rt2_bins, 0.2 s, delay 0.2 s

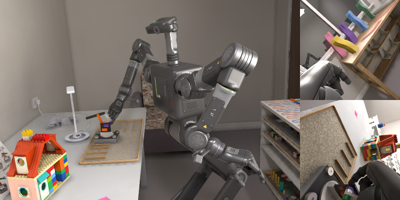R 245 -426 126, 47 -18 -87, 40 91 3, 19, tips 15 27 123, 15 78 126, 6 45 63, -10 43 56, -22 42 51. L 46 622 170, -37 25 -89, 52 -74 -42, 35, tips 15 -12 124, 15 -81 125, 7 -44 74, -10 -41 66, -22 -39 60. Base. Camera 665 1323 696, -35 -90 -24, -92 38 -7

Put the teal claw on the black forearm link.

0 121 128 140 131 130 128 205 128 128 128 128 128 128 128 128 128 128 128 128 128 128 128 128 128 128 128 128 128 161 128 128 128 128 128 128 128 128 128 128 128 128 128 128 128 128 128 128
